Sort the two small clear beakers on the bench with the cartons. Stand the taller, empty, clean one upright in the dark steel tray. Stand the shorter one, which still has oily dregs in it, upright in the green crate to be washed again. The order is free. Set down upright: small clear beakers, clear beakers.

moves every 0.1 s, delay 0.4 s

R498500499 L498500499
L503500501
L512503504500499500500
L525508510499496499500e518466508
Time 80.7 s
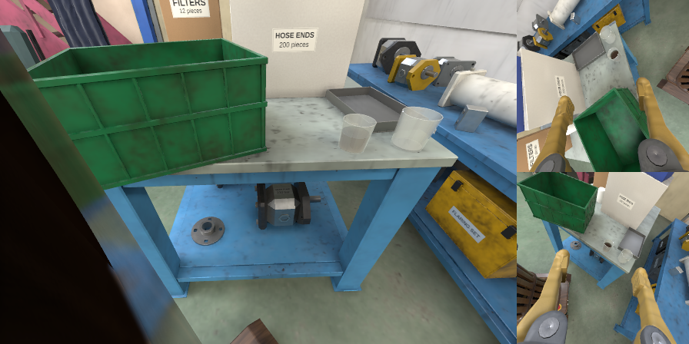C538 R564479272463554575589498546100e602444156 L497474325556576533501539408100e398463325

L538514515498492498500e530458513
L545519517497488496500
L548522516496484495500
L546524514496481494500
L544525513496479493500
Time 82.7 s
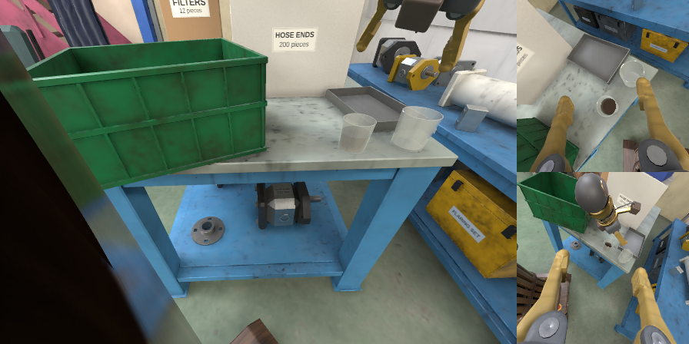C538 R564479272463554575589498546100e602444156 L554514336532569565583512446100e473439332

L525528487499493496500
L515517491
L506508495
hold
hold
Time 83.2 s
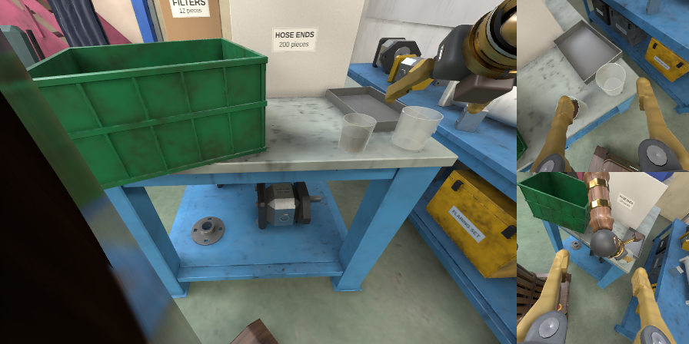C538 R564479272463554575589498546100e602444156 L569530331523567571595502468100e496453324

L499499499
hold
L499500500
L501505506
L503512513
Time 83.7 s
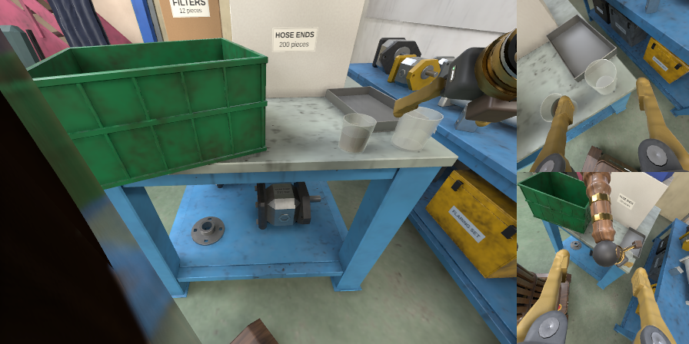C538 R564479272463554575589498546100e602444156 L572533329523567571595500469100e500457321

L505520522
L507525527
L507527529
L507524527
L505519520
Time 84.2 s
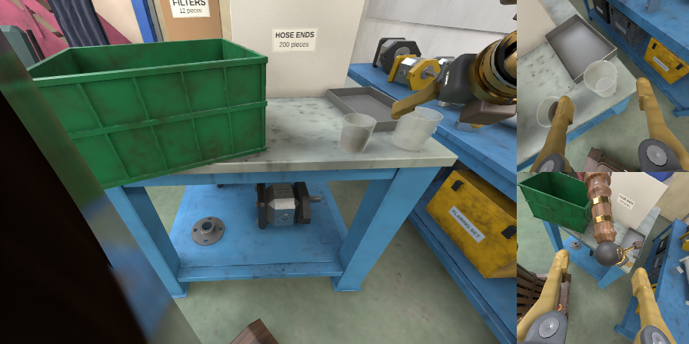C538 R564479272463554575589498546100e602444156 L573536332523567571595500469100e501459321

L503512513501501499500
L501506507
hold
hold
L498499499500500500460
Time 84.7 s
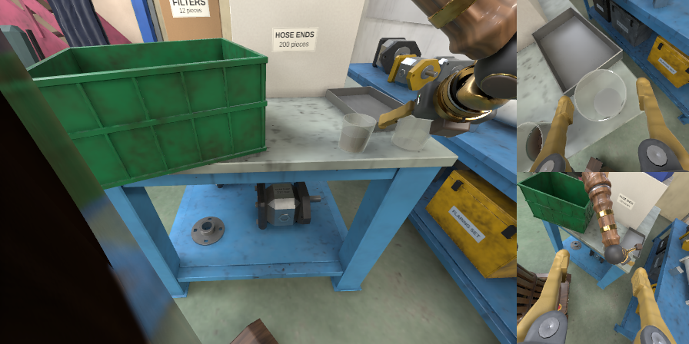C538 R564479272463554575589498546100e602444156 L576546343522567571595500469100e501467321

L498499499500500500460
L498499499500500500462
hold
hold
hold
